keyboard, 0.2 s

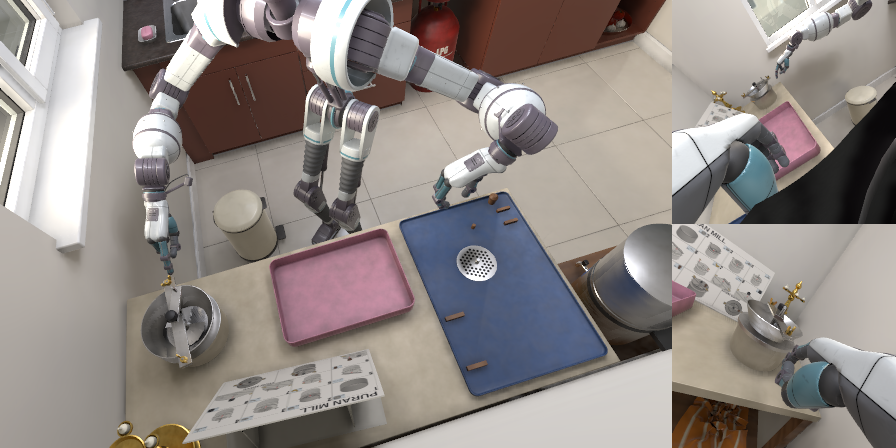R -604 1011 523, 0 97 -26, -5 -26 -96, 0, tips 45 96 117, 40 136 149, 8 50 80. L 239 852 571, -1 100 0, 96 1 27, 41, tips 21 -27 153, 29 -89 154, 6 -89 154. Base. Camera 1113, -8 86 50, 100 9 0

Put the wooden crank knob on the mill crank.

L> d40 f11 w26 q5
